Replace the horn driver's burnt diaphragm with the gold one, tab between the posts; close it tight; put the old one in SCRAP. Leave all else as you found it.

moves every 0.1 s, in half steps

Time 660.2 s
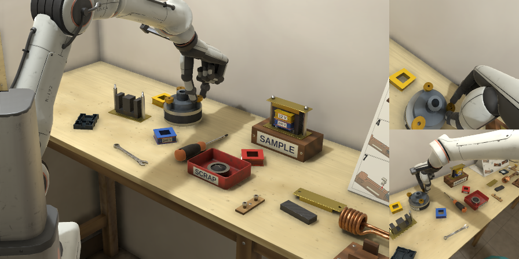C526 R503678678499600500569500572008t520546676i522587678m510562591r486559581l469559573e434583564

R498498499498548499500
R496498499499552497500
R498496499499550497500
R498496499498538499500
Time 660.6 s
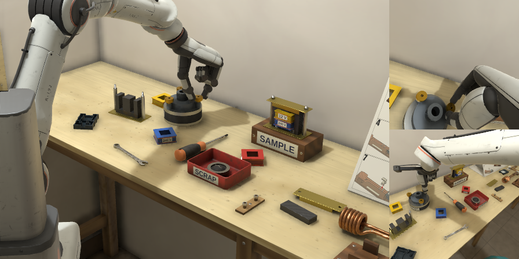C526 R503678678499600501591500542008t520545676i522587678m510563589r486560580l469559572e432585569

R498496499498524499500
R498496499499512497500
hold
hold
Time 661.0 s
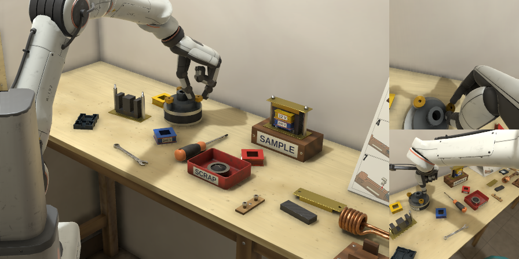C526 R503678678500600500595500531008t520545676i522586678m510563589r486560580l469559572e431586571

R498496499500492500500t503509498i501490497r500501499
R498496499500482500500t501503499i500496499
R499496497500462500500t500499500i500501500r500499500
R499496497500442500500i500501500r500499500
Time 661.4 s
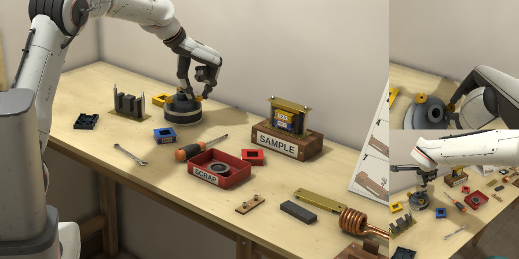C526 R503678678500600500589500546010t520544676i522587678m510563589r486560580l469559572e432585569

R499496497500440500500t500498500i500502500
R501496498502448501500t500498500i500501500
R501498496502454501500t500495500i500505500m500500502r500500501l500499501
R501498496502454501500t501497500m500499507r500499506l501497504
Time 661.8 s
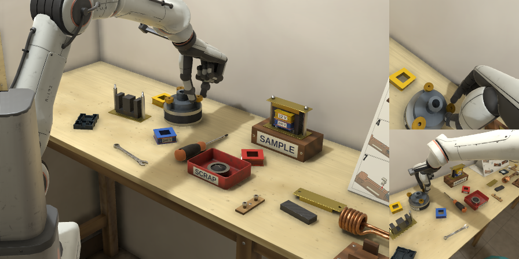C526 R503678678501600499563500578014t520542676i522590678m510563589r486560580l469559573e434583565

R499500496502456501500m500499506r500499505l502496506
R501500498501456503500m499499510r500498510l501498507
R501500498501454503500m499500506r500499507
R501502498501452503500t500499501m499501506r500499506l500500503
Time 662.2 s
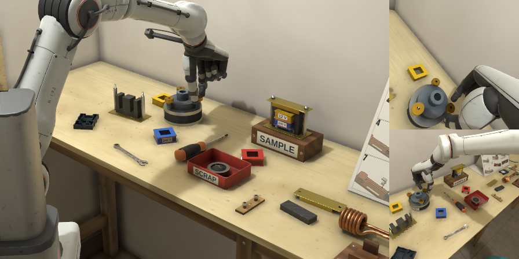C526 R503678678501600499533501594017t521540676i522595679m509562600r486557590l469556580e438585564

R499500497502454501500m500500503r500500503l501500502
R499500497501462503500m500500503r500500502l501500502
R499498497501474503500m500500503l501500503
R499500497501486503500m500500503r500500501
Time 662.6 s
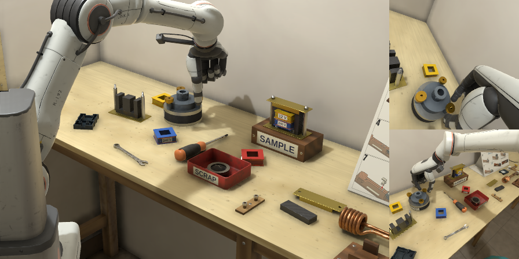C526 R503678678501600500505500600018t521539677i522595679m509562603r486557593l470556583e443588566

hold
hold
hold
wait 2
R499500497
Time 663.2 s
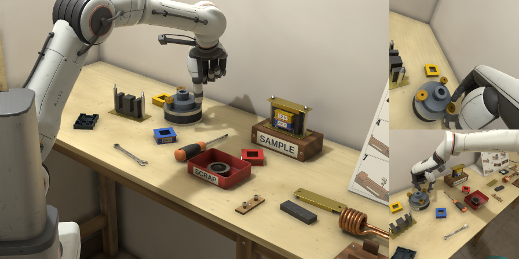C526 R503678678500600500503500600018t521539677i522595679m509562605r486557594l470556584e444588566

hold
hold
hold
Rt500505500i499495500
R499498497500502500500t501506500i500493500
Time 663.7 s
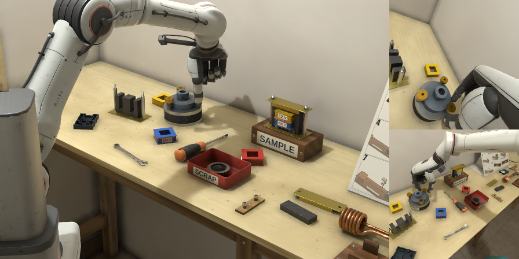C526 R503679678500600500503500600015t521541677i522592679m509562605r486557594l470556584e444588567

Rt500506500i500493500
R499496497t500506500i501493500
Rt500501499i500497499
R499496497500502500500t501509497i502490497m500500498r500500498l500500499
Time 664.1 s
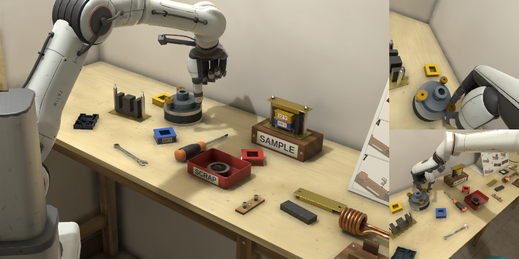C526 R503679678500600500504500600009t521544677i522588679m509562605r486557594l470556584e444588566

Rt502517495i503482494m500499495r500500496l500500496
R499496497500504500500t502523493i504477492r500500496l501500496
R499496497500514500500m500500495r500500496l501501496
R499496497501524498500t502522493i503477492m500500495r500500496l501501496
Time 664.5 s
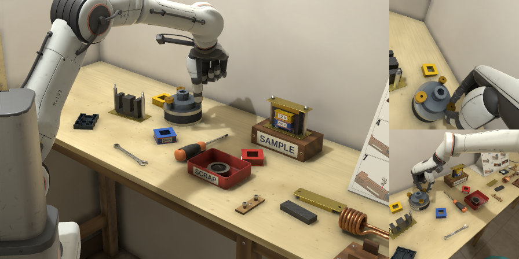C526 R503679678499600500512500599007t521546676i523586678m509562599r486557589l470556580e443588566

R497496497501530498500r500500496
R499496497500536500500m500500496r500501496l500501497
R499496497500538500500m500500496r499501496l500501497
R499496497501538498500
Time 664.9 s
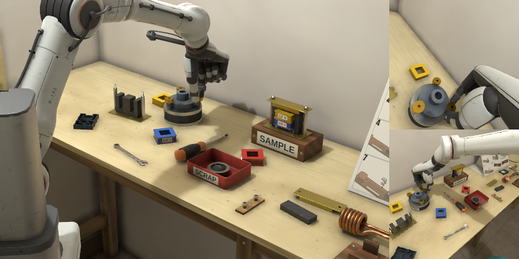C526 R503679678499600500538500592007t521546676i522586678m509562594r486558584l470558575e439585564

R499496497501536498500m500500496r499501496l500501497
R499496497500536500500
R499496497498536499500m500501497r500502498l500501498
R498496499498534499500
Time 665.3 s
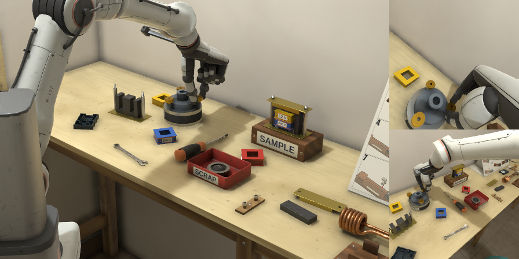C526 R503679678499600500562500579007t521546676i522586678m509562590r486559581l469559573e435583564

R499496497501522498500t504522493m500502498r500502499l500501499
hold
hold
hold
hold
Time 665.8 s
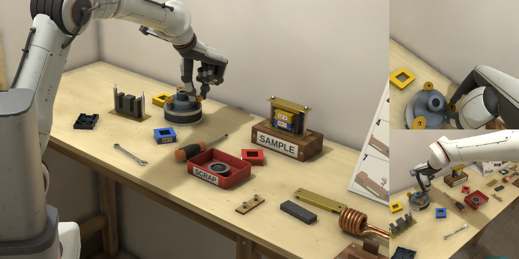C526 R503679678500600500567500575008t521546677i522586678m509564589r486560580l469560572e434583564

hold
R499494497
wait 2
R499494497500494500500t502512497i502488497
R499494497500486500500t500501500i500499500
R499494497500474500500t500499500i500501500
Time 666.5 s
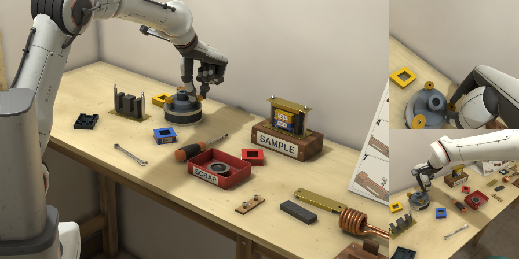C526 R503679678500600500563500578009t522545677i522587679m509564589r486560580l469560572e434583564

R499496497500462500500t500498500i500501500
R501498498500458500500t500498499i500501499
R501498498500456500500t500498499i500502499
R499498497500454500500t499494500i499506499m500498506r500499502l501498504
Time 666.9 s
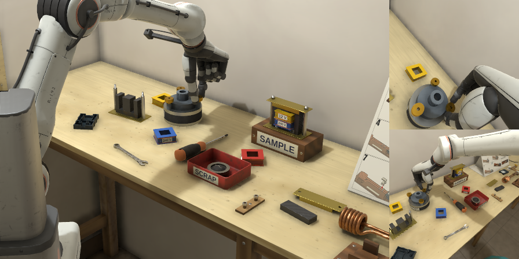C526 R503678678501600499536500593013t521543676i522589678m509564589r486560580l469560572e438584564

R499500497501454503500t500496501m500499506r500497509l500498504
R499500497501458503500i499503500m499499511l501497508
R498500499501466503500m499500507r500499505l500499505
R499498497501480503500i500499500m499501506r500500503l500500504
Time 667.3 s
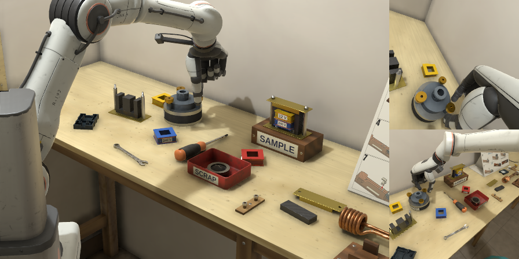C526 R503678678501600500506500600019t521539677i521595678m509562599r486557588l469556580e443588566

Rm500500503r500500503l501500502
Rm500500503l501500502
R498498499500500500500m500500503r500500503l501500502
Rt500504499i500498500m500500504r500500503l501499503
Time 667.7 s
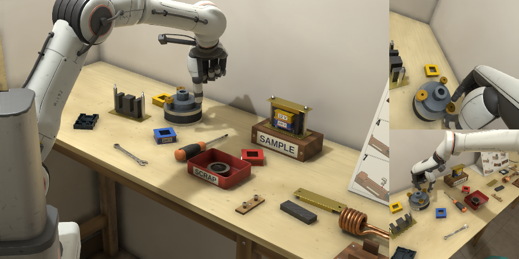C526 R503678678500600500503500600019t521539677i521595678m509562603r486557592l469557582e444588566

R499500497t500507499i500495500
R499500497500502500500
Rt500504500i500495500
Rt500498500i500495500
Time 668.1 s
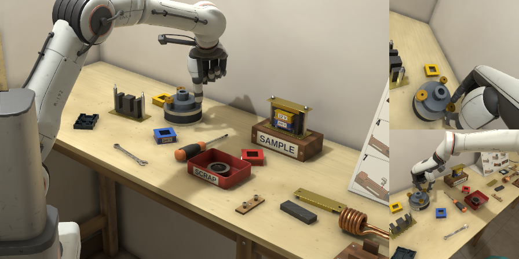C526 R503678678500600500504500600011t521544677i522591678m509562605r486557594l470555584e444588566

R499498497500502500500i500495500
Ri501494500
R499498497500502500500t501507499i501493498m500500499r500500499l500500499
R499498497500504500500t501516496i502485495m500500496r500500496l500500497
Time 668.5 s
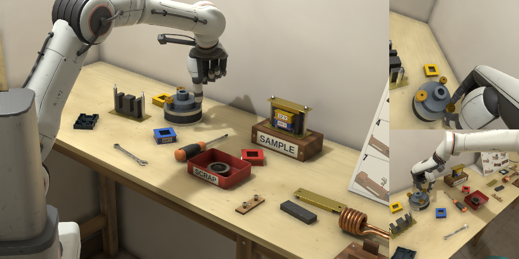C526 R503678678500600500505500600010t521543676i522587679m509562605r486557594l470555584e444588566

R499498497500512500500t502523493i503478491m500499495l501500496
R497498497500522500500i504479492m500500495r500500496l501501496
R497496497500530500500i504479493m500500495r500500496l501501496
R499496497501536498500t503521494m500500495r500500496
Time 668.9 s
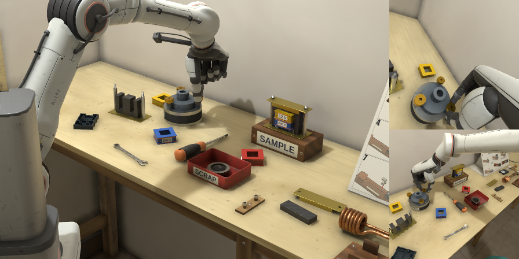C526 R503679678499600500520500598007t520546676i523586678m509562599r486557589l470556579e441586565

R499496497501538498500m500500496r500501496l500501497
R499496497500538500500t505521494i502479492m500500496r500501496l500501497
R499496497500538500500m500500496r500501496l500501497
R499498497501538498500
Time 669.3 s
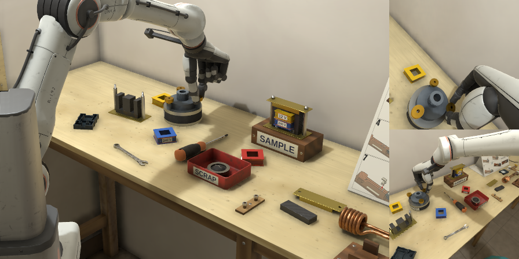C526 R503679678499600500547500588007t519546676i522586678m509562594r486558584l470558575e437584564

R499498497499536497500t506521494m500501496r499501497l500501497
R499498497498532499500
R499496497498522499500
Rt506520494i503482494m500501498r500502498l500501499
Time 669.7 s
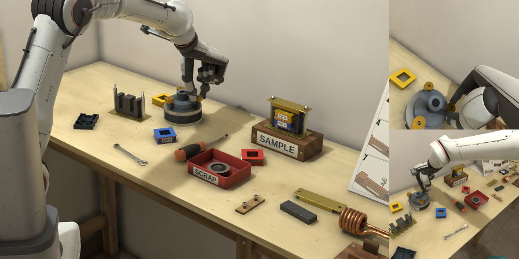C526 R503679678499600500566501575008t519545676i522585678m509563590r486559581l469559573e434583565

Rt506516496i502485496
R499498497501500498500t507518495i503483495r500502499
R499498497t507521494i503480493
Rt507522493i503479492
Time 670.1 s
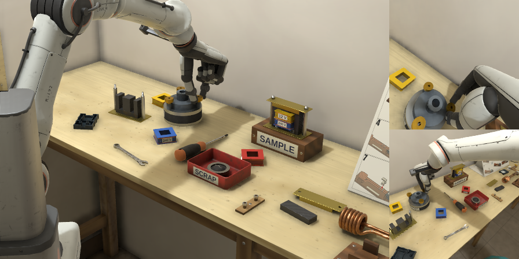C526 R503679678500600500566500575008t519545676i522586678m509564589r486561579l469560572e434583564

hold
Ri503480493
hold
R499498497
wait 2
R499498497500496500500t505512497i502489497
R499498497500488500500t500501500i500499500
R499498497500474500500t500499500i500501500
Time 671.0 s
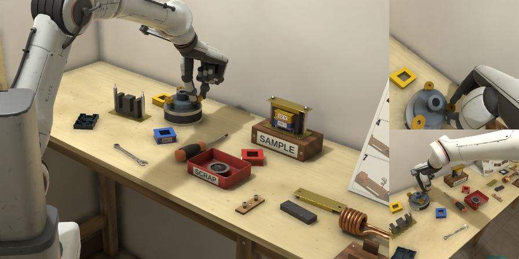C526 R503679678500600500563500578009t519545676i522586678m509564589r486561579l469560572e434583564

R499500497500462500500t500498500i500501500
R501500498500456500500i500501499
R501498498502456501500t500498500i500502500
R499498497502456501500t500495500i499505499m500500503r500498503l500499502
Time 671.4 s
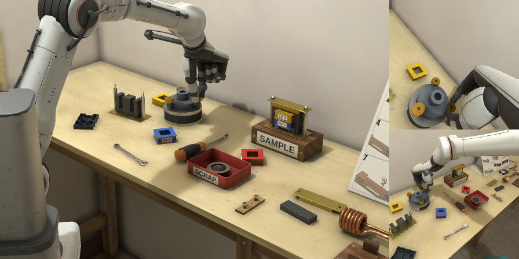C526 R503679678501600499536500593013t519543676i522589678m509564589r486561579l469560572e438585564

R499496497502454501500t501496500i499506500m500498510r500497509l501497508
R501496498502458501500t502498500i500504500m500499507r500499507l501498505
R501496498501466503500i500501500m500496507r500499504l502497505
R501496498501480503500t501500500i500499500m499498506r500500503l501498504
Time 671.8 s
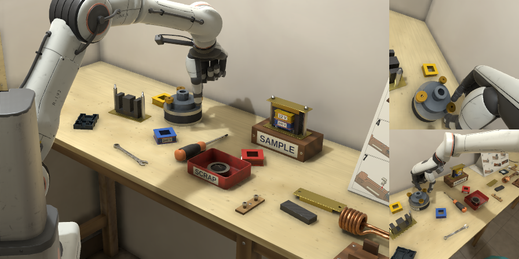C526 R503679678501600500506500600018t521539676i522595678m510562597r486558587l469557578e443588566

R498498499l501498504
Rr500500503
Rm500501503r500500503l500500502
Rt501501500i500498500m500502504r500499504l500501503
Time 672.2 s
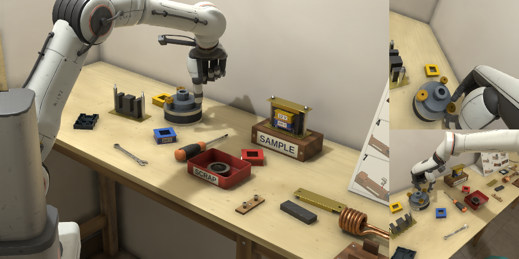C526 R503679678500600500503500600017t521539676i522595678m509560602r486558591l470555583e444588566

Rt501504500i500495500l500501502
Rt500504500
R499498497500502500500i500495500
Rt500503500i500495500
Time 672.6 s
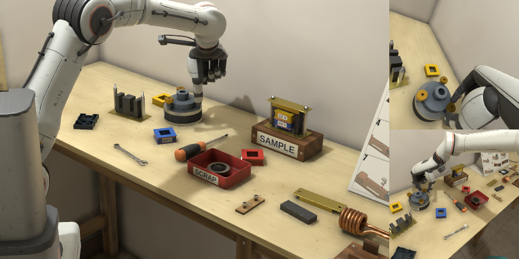C526 R503679678500600500504500600012t521543676i522590678m509562605r486557594l470555585e444588566

Rt500503500i500495500
R499496497500502500500t500503500i500494500
Rt500505499i501493498m500500499r500500499l500500499
R499498497500504500500t501513496i502485495m500500496r500500496l501501496
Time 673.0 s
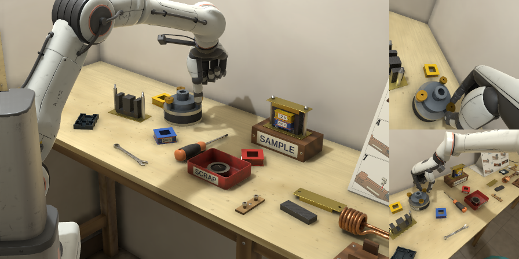C526 R503679678500600500505500600009t521544677i522587679m509562605r486557594l470555584e444588566

R499498497500512500500t502521493i504478491m500499495
R499496497500522500500m500500495r500500496l501501496
R499496497501530498500t502522493i504478492m500500495r500500496l501501497
R499496497501536498500m500500496r500500496l501501497
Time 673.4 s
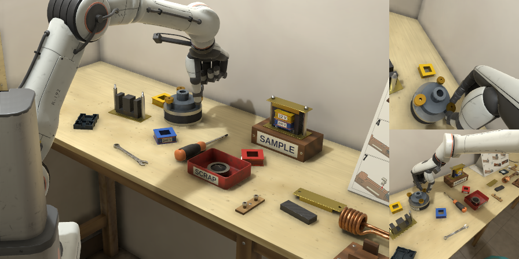C526 R503679678499600500520500598007t520545676i523585678m509562599r486557588l470557579e441586565

R499496496500538500500t504522494m500500496r500501496l500501497
R499496497500538500500t506521494m500500496r499501496l500500497
R501496498499538497500m500500496r499501496l500501497
R499496496499538497500t508522494i502479493m500500496r499501496l500501497
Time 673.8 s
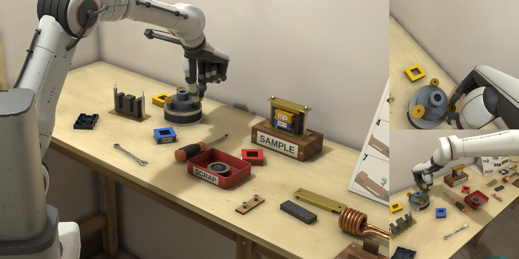C526 R503679678499600500547500588007t517546676i523585678m509562594r486558583l470558575e437584564

R499496496500538500500m500500496l500501497
R499496497500534500500
R501498498499522497500t509521493m500502498r500502498l500501499
hold
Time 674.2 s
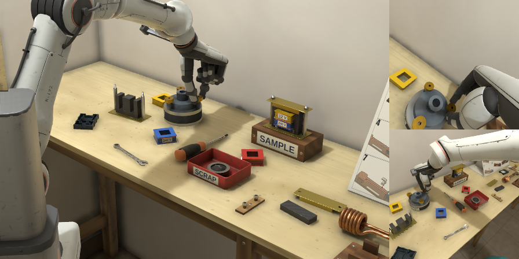C526 R503679678500600500566500575007t517545676i523585678m509562590r486559580l469559573e434583564

hold
R499496496500502500500
Rt511522494m500500499r500502499
hold
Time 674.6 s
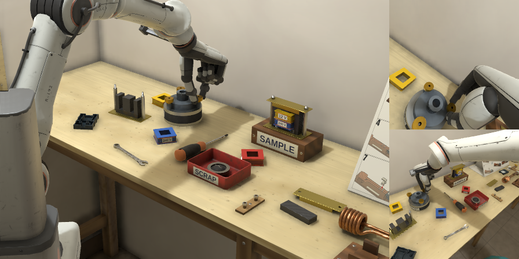C526 R503679678500600500566500575008t517545676i523585678m509564589r486560579l469560572e434583564

R499498497500500500500
hold
hold
Rt512523493
R499498497500500500500
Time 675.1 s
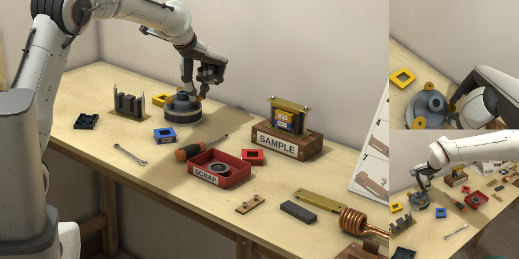C526 R503679678500600500566500575008t518545676i523585678m509564589r486561579l469560572e434583564

hold
hold
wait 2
Rt506512497i501490497
R499496496500504500500t499500500i500499500
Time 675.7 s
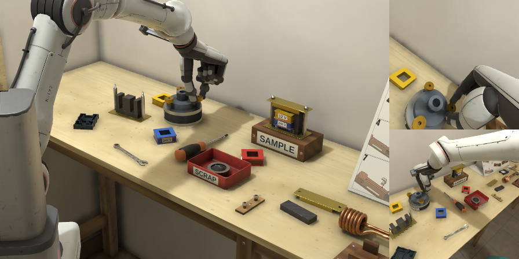C526 R503679678500600500565500576009t518545676i523586678m509564589r486561579l469560572e434583564

Rt500499500i500501500
Rt501498500i500501500
Rt502498500i500501500
Rt501497500i500502500
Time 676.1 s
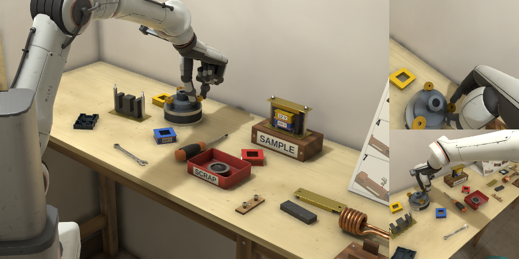C526 R503679678500600500566500575012t519543676i523589679m509564589r486561579l469560572e434583564

Rt501493500i499508499m500499506r500498505l501497503
Rt502495500i499509499l500498504
Ri499506499m500498511r500497510l501497508
Ri499501500m500500506r500499506l500499505
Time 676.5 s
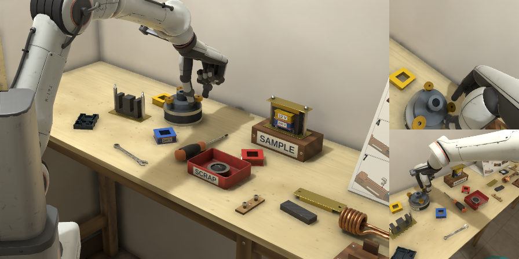C526 R503679678500600500566500575021t521537676i522597678m509562598r486558587l469556579e434583564

Rm499501506r500500505
Rm499500503r500500503l501500502
R501486498m500500503l501500502
R499466497i500499500m500500503r500500503l501500502
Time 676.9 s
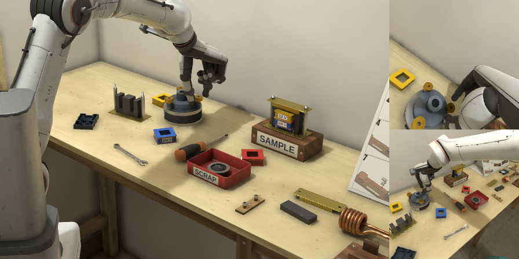C526 R503677678500600500566500575021t521537676i521597678m509562602r486558591l470556582e434583564

R496448499500494500500m500500503r500499502l500500502
R490438497500482500500t501500500m500500503r500499502l500500502
R487448496500468500500
R481472494500456500500l501499501
